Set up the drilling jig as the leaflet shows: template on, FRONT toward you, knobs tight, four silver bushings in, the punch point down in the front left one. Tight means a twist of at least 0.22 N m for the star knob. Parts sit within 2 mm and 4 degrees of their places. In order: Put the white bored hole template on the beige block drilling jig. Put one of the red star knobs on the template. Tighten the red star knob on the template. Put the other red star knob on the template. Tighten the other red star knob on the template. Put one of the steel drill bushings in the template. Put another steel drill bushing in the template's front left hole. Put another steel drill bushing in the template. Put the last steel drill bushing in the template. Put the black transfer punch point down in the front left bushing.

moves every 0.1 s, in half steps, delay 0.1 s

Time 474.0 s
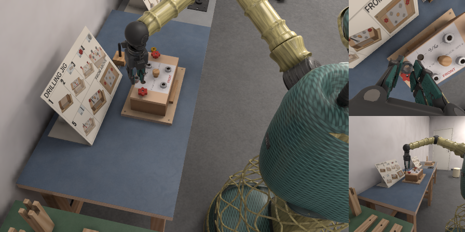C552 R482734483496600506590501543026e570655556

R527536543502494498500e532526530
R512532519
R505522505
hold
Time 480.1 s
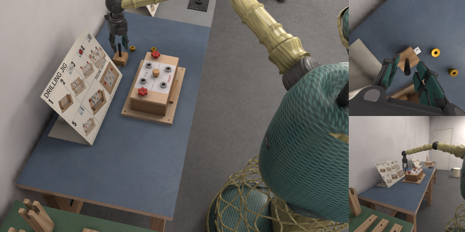C552 R455753552500600500589500546043e572674564

R500498498500500500461
hold
hold
hold
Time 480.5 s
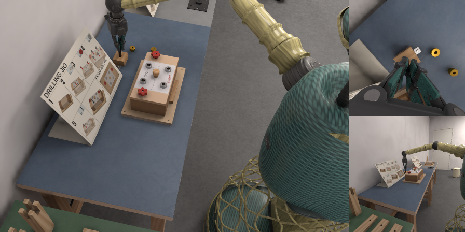C552 R455753552500600500589500545008e572674564

R500490498
R500474498
R500444498
R502410498e511470498
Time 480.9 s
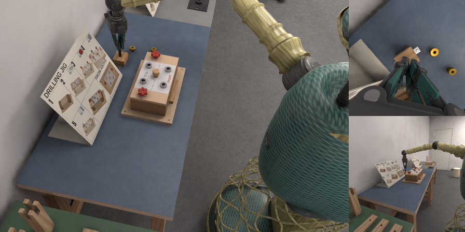C552 R455750552500600500589500545008e572673564

R503384495e513464497
R506374491e512460494
R509370486e512456492
R517370479e514456493
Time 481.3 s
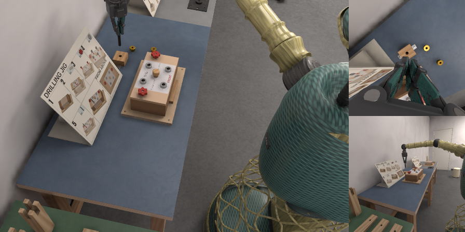C552 R456726551500600500589501546008e575665563

R528378465
R542388450
R557412431
R573450414e544482516
